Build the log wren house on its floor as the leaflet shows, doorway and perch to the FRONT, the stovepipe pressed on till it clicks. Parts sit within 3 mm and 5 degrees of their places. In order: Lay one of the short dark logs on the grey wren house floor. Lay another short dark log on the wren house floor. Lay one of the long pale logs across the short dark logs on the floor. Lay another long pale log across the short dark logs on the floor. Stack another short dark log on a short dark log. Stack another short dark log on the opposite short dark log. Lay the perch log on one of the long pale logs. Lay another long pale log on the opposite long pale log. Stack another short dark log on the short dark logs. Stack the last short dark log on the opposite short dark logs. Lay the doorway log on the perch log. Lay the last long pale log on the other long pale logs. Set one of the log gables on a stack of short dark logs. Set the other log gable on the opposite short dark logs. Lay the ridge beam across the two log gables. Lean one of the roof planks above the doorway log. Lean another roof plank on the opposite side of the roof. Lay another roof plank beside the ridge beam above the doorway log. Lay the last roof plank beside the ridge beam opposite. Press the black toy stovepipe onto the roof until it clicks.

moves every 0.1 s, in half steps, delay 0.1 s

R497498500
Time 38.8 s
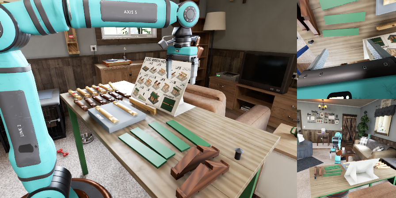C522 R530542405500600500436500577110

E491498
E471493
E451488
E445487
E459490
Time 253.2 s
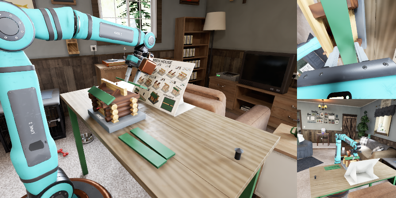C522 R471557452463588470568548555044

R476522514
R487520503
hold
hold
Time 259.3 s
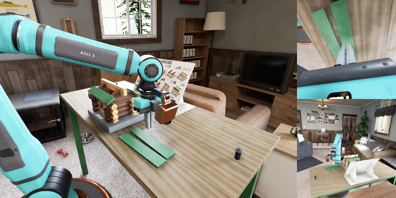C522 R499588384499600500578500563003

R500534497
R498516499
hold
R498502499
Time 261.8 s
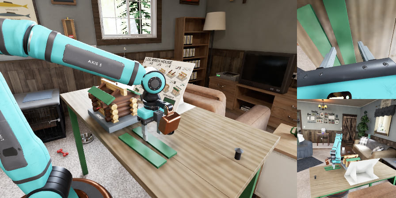C522 R501595386500600500578500562063

R494526498
R497514498
hold
hold
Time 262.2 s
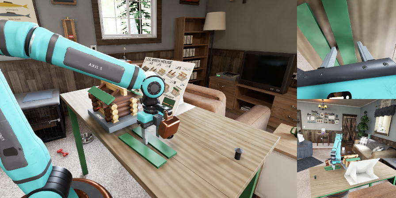C522 R501599386500600500578500562059

hold
R497498500501500498481
hold
hold
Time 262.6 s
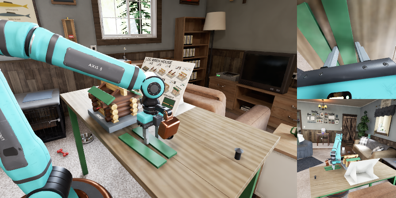C522 R501599386500600500578500562044

hold
R500498500
R500498500500500500495
hold
hold
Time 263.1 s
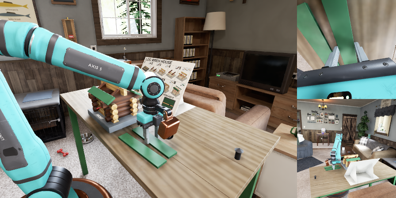C522 R501599386500600500578500562044

R498480499
R498460499
R497430500
R494408501
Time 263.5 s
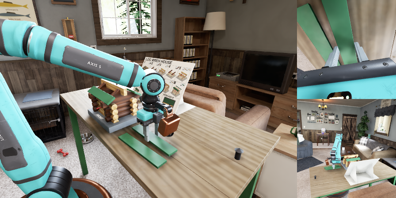C522 R501593386500600500578499562044

R492388504
R489380507501500498500
R486378512502500497500
R480378515
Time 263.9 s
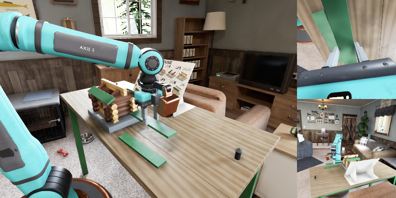C522 R499573387502600501578498562044

R475380521504500495500
R469382526505500494500
R457388535509500492500
R448396543510500490500
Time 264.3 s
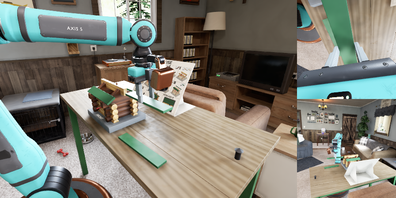C522 R494552392505600504578493562044

R438408553512500489500
R429422561511500486500
R420444569514498483500
R413462574517498482500
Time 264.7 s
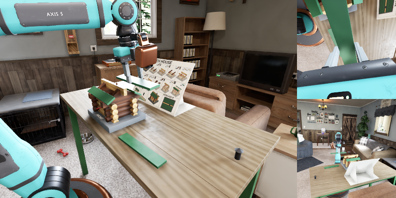C522 R484538401513599509577485562044

R412484575517498483500
R414498575517500483500
R418514570515500484500
R423522566517500485500
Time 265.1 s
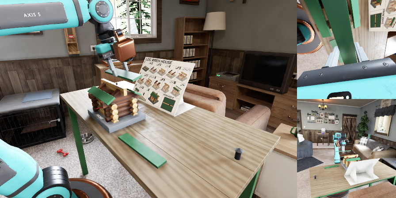C522 R467535416525595518574469560044

R426532563516498487500
R430540562513498487500
R432546559513498487500
R438552555512498489500
